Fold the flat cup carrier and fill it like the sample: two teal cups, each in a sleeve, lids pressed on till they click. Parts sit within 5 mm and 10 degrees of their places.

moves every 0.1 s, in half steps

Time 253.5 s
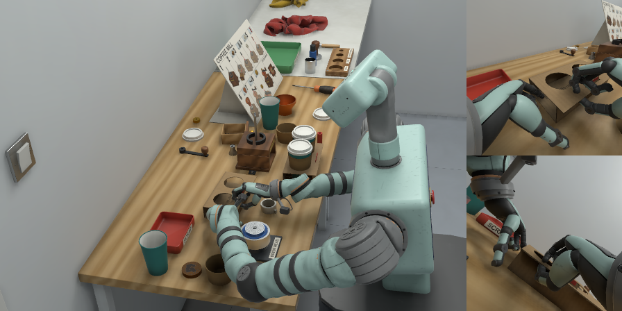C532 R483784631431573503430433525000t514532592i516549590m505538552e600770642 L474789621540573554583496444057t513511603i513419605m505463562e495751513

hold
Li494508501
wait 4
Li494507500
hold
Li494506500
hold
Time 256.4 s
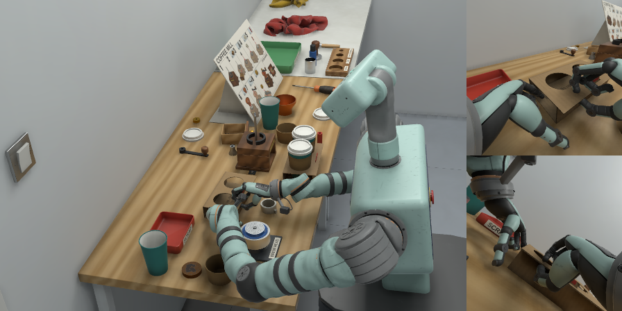C532 R483784631432573502430434525002t514529592i516551590m505538552e600770642 L474789621540573554583496444057t513511603i513419605m505463562e495751512

R505498497t499487500i498511501m500499504
R511496495t499485499i498515501m500500505
R515492495t498484500i498518504m500500505
R520486495t499484505i499518510m500500505
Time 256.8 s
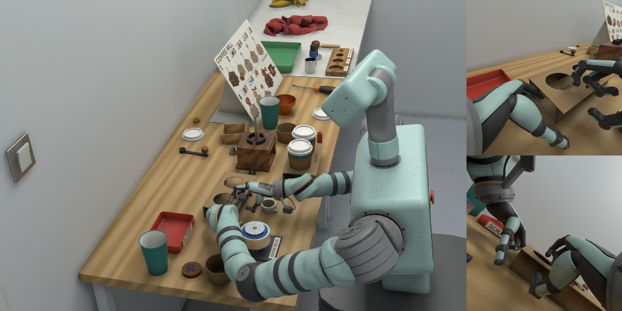C532 R486783630432573502430434526027t513513592i513568594m505537558e603770642 L474789621540573554583496444057t513511603i513420606m505463562e495751512

R521476501t499484510i499518513m500500504e516482519
R520462508499500498500t500483511i500517508m500499504e512470534 L503510496
R515454517497500490500t502484506e499456554 L501504497i495507500
R509452524492500479500t501490502 L501496497
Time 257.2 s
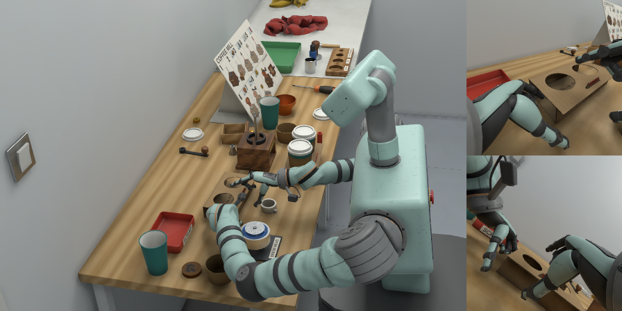C532 R490775633436577501426438527057t514492604i513589604m505536562e605763649 L474789621541574554583496444056t513511603i512420606m505463562e494751513

R506452526490500474500t500495500 L500492491i496506500
R504452527490500469500 L500488487496500497500
R505460524492500473500 L496480473i499501500
R506468517494500478500 L492468460i501491499
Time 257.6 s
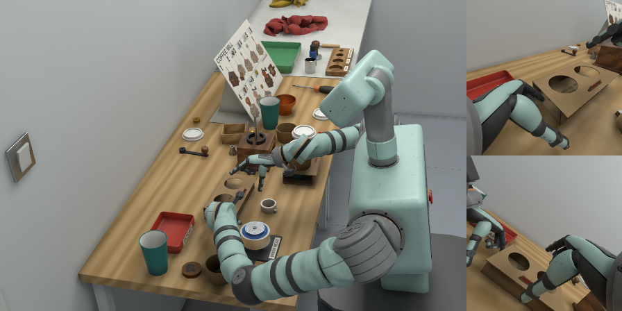C532 R491766639453588495415456531060t513490603i513589604m505536562e599746665 L473786617541574553583494444054t513511603i510424606m505463562e493750510

R503480507497500488500 L494452454i503487498
R503492501498500496500 L496432455i503489498
L501430466
L506442480
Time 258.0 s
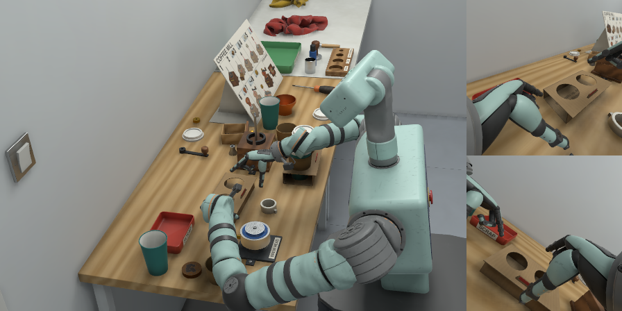C532 R491765640456589494414460531060t513490603i513589604m505536562e598740668 L472773609541574553583494444061t513511603i513412604m505463562e488748500

L505464491
R501498497 Li500499500
hold
hold
hold
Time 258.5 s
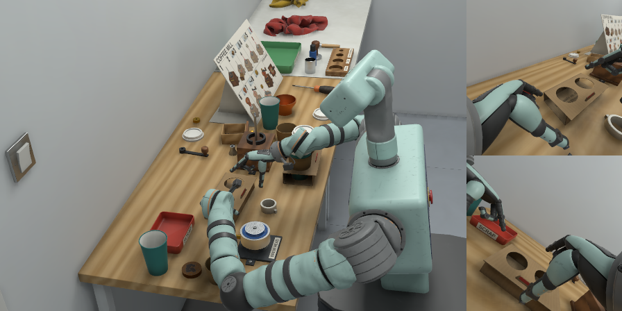C532 R491765640456589493414460531060t513490603i513589604m505536562e597741668 L473770609542574553583493444061t513510603i513411604m505463562e486746499

hold
L503496496
R503498496 L502496495
hold
hold
L501498497
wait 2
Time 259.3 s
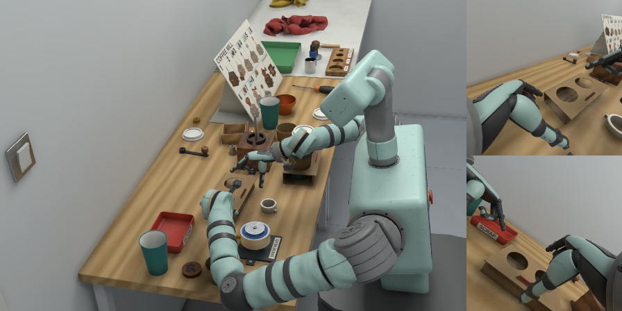C532 R491765639456589493414460531060t513490603i513589604m505536562e598741668 L472770608542574553583493444060t513510603i513412604m505463562e486746499

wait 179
Lm500500501
Li502499500m499500510
Li504499500m498488529
Li504499500m498469539
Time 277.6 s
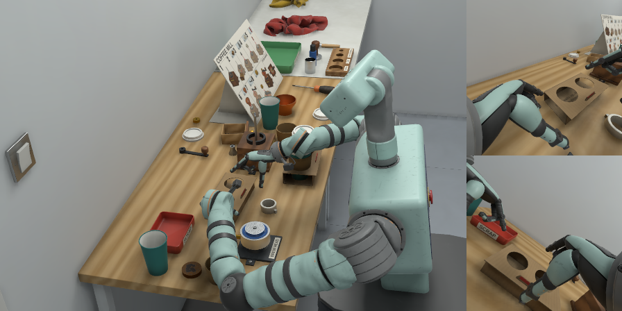C532 R491765639456589493414460531060t513490603i513589604m505536562e598741668 L472770608542574553583493444063t513510603i515411604m504459583e486746499

Li503500500m499451531
Li502500500m500463514
Lm500477501
Lm500489499
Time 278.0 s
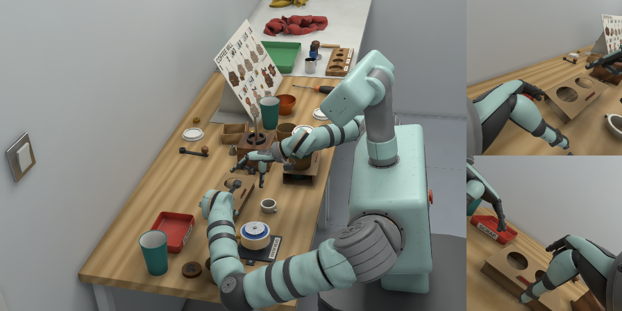C532 R491765639456589493414460531060t513490603i513589604m505536562e598741668 L472770608542574553583493444081t513510603i518413605m503417605e486746499

hold
hold
hold
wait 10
R498494505499498498500 L502494486498496501500e495494489
